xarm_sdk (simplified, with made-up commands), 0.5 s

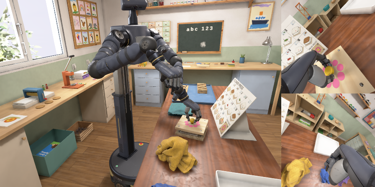R 578 -447 374, 0 -1 -100, 100 0 0, 0, tips 21 44 80, 17 48 125, 6 43 74, -10 40 66, -22 39 60. L 565 -119 84, 0 0 -100, -99 -12 0, 23, tips 16 -28 124, 23 -65 125, 7 -67 124, -10 -43 56, -22 -41 51. Base. Camera 888 -1099 629, -55 76 -34, 82 57 -5
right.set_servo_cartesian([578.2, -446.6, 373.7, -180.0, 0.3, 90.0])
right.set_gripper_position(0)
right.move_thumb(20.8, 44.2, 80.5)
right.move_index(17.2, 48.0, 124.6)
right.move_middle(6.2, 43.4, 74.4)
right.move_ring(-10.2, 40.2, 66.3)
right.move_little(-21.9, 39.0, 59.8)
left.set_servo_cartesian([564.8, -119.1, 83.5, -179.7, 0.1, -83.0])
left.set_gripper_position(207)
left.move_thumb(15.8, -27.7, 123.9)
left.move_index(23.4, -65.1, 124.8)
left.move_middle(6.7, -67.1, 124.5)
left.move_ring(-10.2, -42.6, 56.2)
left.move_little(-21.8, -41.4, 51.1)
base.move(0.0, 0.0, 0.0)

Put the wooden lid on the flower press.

right.set_servo_cartesian([577.8, -446.8, 373.9, -180.0, 0.3, 90.0])
right.move_thumb(20.7, 44.1, 80.4)
right.move_index(16.9, 47.8, 124.7)
right.move_middle(6.1, 43.8, 74.0)
right.move_ring(-10.4, 39.6, 67.0)
right.move_little(-21.8, 39.0, 59.7)
left.set_servo_cartesian([564.4, -119.8, 78.4, -179.6, 0.1, -83.0])
left.set_gripper_position(94)
left.move_thumb(15.7, -26.7, 123.9)
left.move_index(23.5, -66.0, 124.7)
left.move_middle(6.4, -68.1, 124.4)
left.move_ring(-10.5, -42.1, 56.0)
left.move_little(-21.3, -41.0, 51.3)
